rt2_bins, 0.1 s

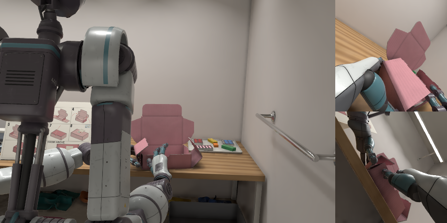R 496 -376 820, 85 -37 -38, 49 27 83, 28, tips 88 108 107, 43 152 141, 7 162 149. L 576 -244 829, 0 -94 -34, -100 0 0, 119, tips 21 30 142, 30 -157 133, 6 -149 143. Base. Camera -930 -379 1329, 98 1 -17, 2 -100 3

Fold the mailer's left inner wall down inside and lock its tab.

0 128 128 128 128 128 128 194 128 128 128 128 128 128 128 128 128 130 130 128 128 128 123 0 128 128 128 128 128 128 128 128 128 128 128 128
